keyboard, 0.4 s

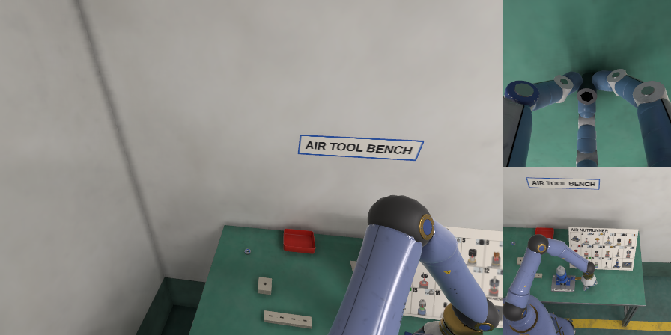R 485 767 266, 0 100 0, 54 0 84, 13, tips 0 -14 147, 13 7 147, -13 7 146. Base. Camera 789, 0 51 86, 100 0 0

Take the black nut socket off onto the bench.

> f2 x13
